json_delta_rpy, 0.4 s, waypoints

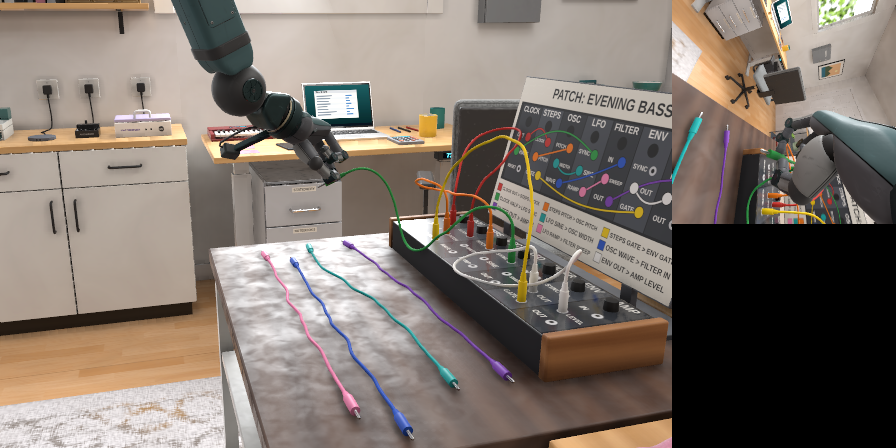R 663 -8 957, 43 -38 -82, 83 51 20, 0, tips 16 37 107, 26 53 108, 7 45 63. Camera -10 -821 1188, 61 75 -28, 77 -63 -1

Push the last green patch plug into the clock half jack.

{"arm": {"position": {"x": 72.0, "y": -32.7, "z": 21.3}, "rotation": {"roll": -15.9, "pitch": -4.2, "yaw": 7.4}, "thumb": {"thumb_x": 5.0, "thumb_y": 12.0, "thumb_z": -7.0}, "index": {"index_x": -5.6, "index_y": -8.0, "index_z": -5.0}, "middle": {"middle_x": 0.0, "middle_y": -0.7, "middle_z": -0.2}}}
